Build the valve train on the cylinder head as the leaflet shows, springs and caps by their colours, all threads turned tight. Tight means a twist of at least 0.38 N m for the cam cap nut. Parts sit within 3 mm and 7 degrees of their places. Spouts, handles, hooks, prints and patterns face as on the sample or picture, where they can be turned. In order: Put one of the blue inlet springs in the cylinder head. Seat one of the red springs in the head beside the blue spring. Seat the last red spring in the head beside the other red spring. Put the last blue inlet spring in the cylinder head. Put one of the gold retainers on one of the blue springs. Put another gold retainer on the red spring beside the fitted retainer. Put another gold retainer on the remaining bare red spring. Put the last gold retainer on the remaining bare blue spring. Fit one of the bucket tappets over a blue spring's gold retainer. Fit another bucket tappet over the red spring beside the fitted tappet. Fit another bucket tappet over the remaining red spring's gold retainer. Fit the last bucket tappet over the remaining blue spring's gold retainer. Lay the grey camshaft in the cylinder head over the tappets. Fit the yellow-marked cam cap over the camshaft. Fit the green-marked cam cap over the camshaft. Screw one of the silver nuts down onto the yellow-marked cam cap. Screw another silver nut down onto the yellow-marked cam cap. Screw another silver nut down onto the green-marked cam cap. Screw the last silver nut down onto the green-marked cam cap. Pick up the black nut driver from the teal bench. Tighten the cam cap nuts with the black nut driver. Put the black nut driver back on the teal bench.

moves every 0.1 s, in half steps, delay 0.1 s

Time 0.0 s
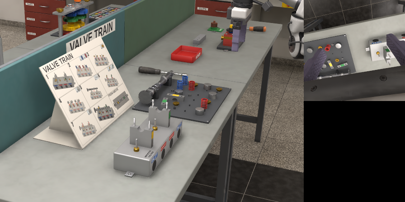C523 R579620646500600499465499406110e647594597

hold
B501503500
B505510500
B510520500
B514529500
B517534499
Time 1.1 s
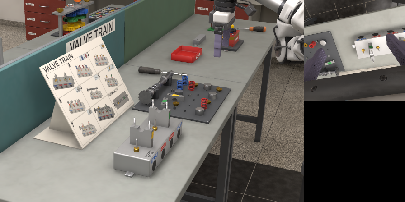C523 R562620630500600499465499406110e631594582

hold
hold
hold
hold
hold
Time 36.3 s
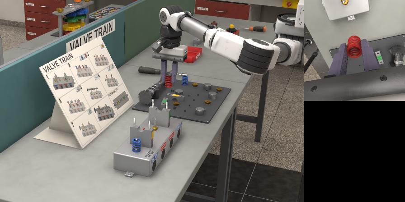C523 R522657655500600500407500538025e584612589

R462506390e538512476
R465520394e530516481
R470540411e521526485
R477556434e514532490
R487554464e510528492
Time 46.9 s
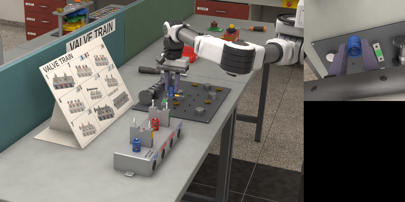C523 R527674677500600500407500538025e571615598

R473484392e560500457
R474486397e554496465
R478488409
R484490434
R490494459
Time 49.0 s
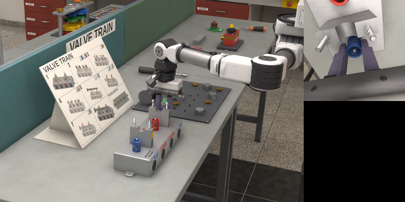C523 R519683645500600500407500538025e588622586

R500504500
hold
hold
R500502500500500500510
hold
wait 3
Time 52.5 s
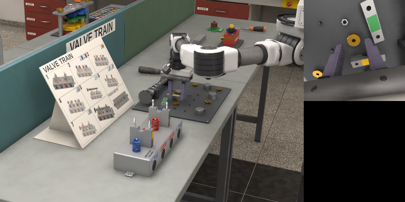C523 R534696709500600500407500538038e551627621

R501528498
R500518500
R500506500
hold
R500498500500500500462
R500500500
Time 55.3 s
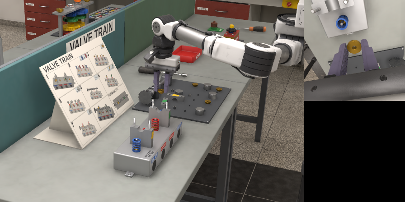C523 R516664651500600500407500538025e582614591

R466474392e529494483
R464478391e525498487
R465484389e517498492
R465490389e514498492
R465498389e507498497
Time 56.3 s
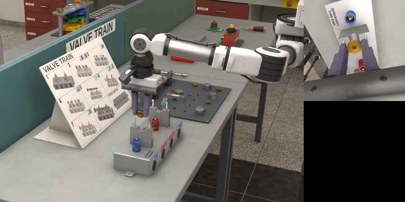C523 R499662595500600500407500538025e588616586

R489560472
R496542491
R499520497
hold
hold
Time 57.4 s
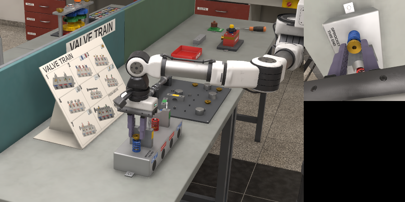C523 R497677589500600500407500538025e587623586

R500516500
hold
hold
R500504500500500500510
hold
hold
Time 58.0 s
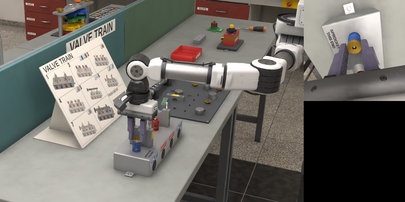C523 R497679589500600500407500538025e587625586

hold
hold
hold
R500484500
R500468500
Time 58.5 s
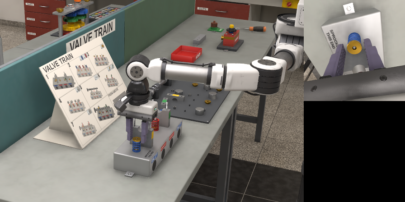C523 R497679589500600500407500538035e587625586

R502440504e502464501
R508424514e503454502
R519426533
R531446557500500500503
R545470579
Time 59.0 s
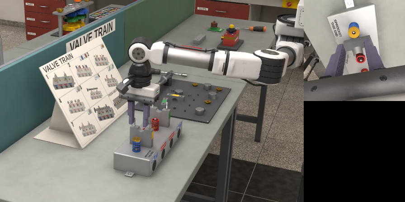C523 R499665593500600500407500538035e588617586

R553492596e530492486
R558508604e526496488
R560516605e521502489
R557522606503500499500e511510493
R557524606e504508498
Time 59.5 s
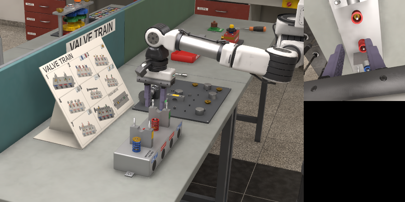C523 R512663616499600499407500538038e595615583

R558528604e498508499
R558530604e489510503
R556530603e480510506
R556530603e472510511
R556532603e466508514
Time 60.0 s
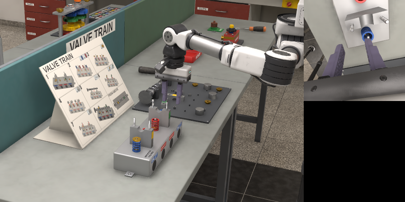C523 R527670643499600499407500538038e594617583

R557532601501500498500e457508520
R557532601e449510525
R557532601e443508531
R557532601501500498500e434510539
R557532601e428512547
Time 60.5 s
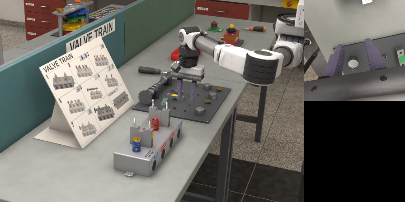C523 R541678669499600499407500538038e582619589

R556534600e422514558
R557536598e421514571
R558534600
R557532598501500498500
R553530594
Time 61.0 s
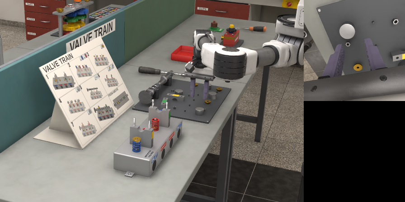C523 R556687696499600499407500538038e562622606

R547530583
R535522561
R521514539e474504545
R508506517e491498518
R504502505
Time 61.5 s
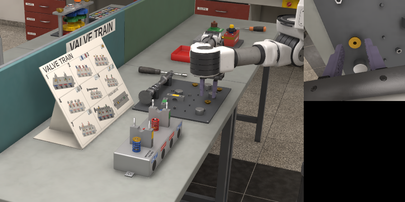C523 R566694715500600500407500538038e548627627

hold
hold
R498512499
R498526499
R500532500
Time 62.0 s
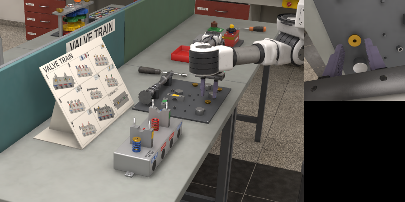C523 R566696715500600500407500538038e548629627

R500528500
R500516500
R500506500
hold
R500500500500500500462
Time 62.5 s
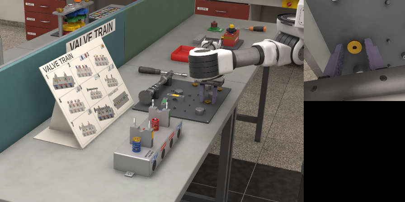C523 R566700715500600500407500538038e548631627

hold
hold
hold
hold
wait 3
R498488499
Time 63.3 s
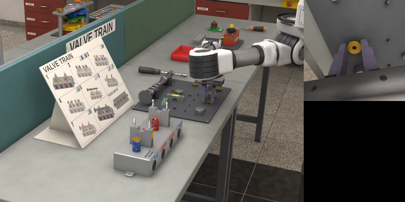C523 R566700715500600500407500538024e548631627

R496474495
R488458478
R475448456
R462442436
R454442422e558462414
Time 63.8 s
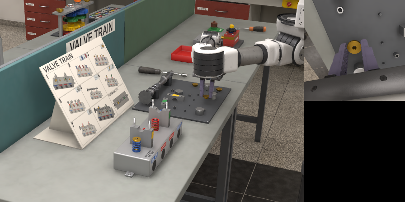C523 R563691709500600500407500538024e551627622

R449446415e567464414
R446450413e569472418
R447454411e572478429
R445456410499500502500
R445458410
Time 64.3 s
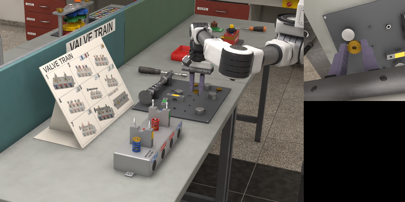C523 R550678686500600500407500538024e568619600

R445460410
R446464408e560488460
R445466407
R443466406
R444470404e542496477
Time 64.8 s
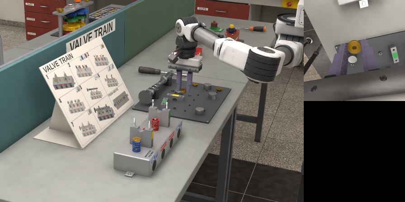C523 R536667662500600500407500538024e585616588

R444472404499500502500e535494482
R444476404e526494488
R442480403e520498491
R442484403e513498494
R443490402e507500497
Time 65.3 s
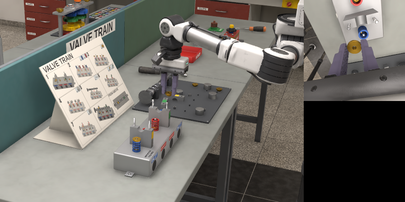C523 R521661637500600500407500538024e593616584

R443498402e500500500
R442514403e494508501
R445528410e489516503
R457548429e486526503
R469560451e493530500
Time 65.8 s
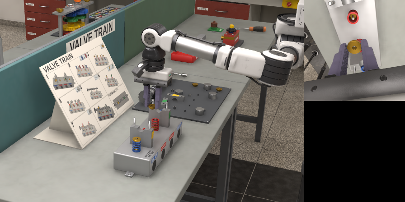C523 R508663613501600500407500538024e592617584

R482554475
R492538490
R498518499
hold
R500502500
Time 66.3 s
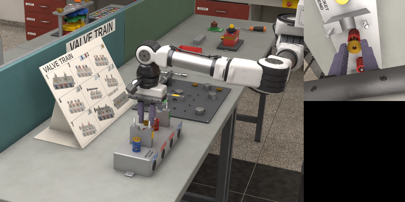C523 R504673608500600500407500538024e591623584

hold
R500502500
R500508500
R500516500
R500520500
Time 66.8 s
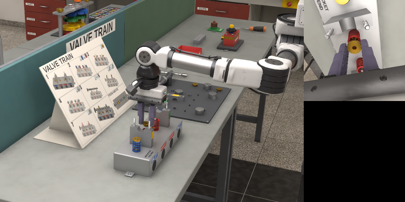C523 R504675607500600500407500538024e591624584

R500520500
R500516500
R500514500
hold
R500504500
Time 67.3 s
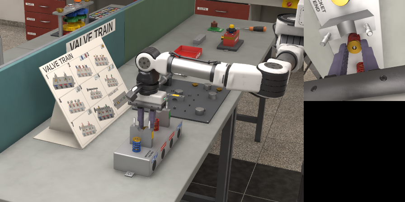C523 R504679607500600500407500538024e591626584

hold
hold
R500500500
hold
hold
hold
R500500500500500500511
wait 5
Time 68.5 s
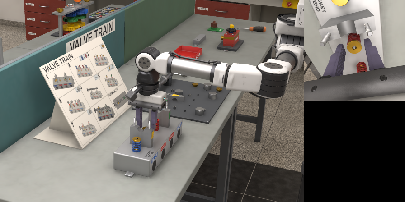C523 R504679607500600500407500538035e591627584

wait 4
R500494500
R500490500
hold
hold
hold
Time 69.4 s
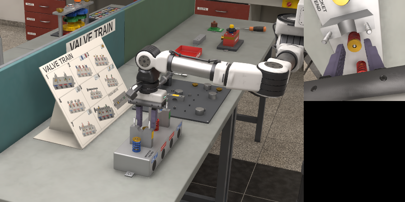C523 R504677607500600500407500538035e591626584

R500490500
R502478504
R510452518
R522434537e506466499
R536436564e508464498
R548452586500500500503e508472498
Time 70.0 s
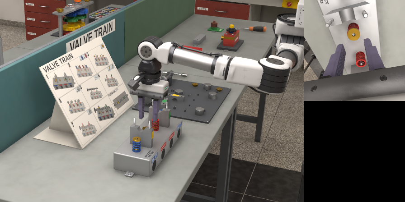C523 R506669611500600500407500538035e592622584

R554470599e506484499
R558484604e500490500
R559496607e492492505
R559502607e484496507
R559508607e478498510
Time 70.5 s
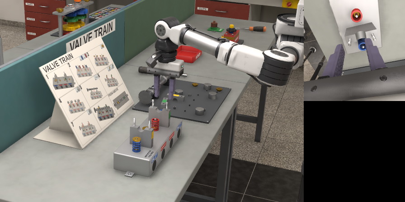C523 R520662636499600499407500538038e593617584

R560512605e470498514
R560516605e465496518
R558518604e455498524
R558520604e448500531
R558520604501500498500e439498538
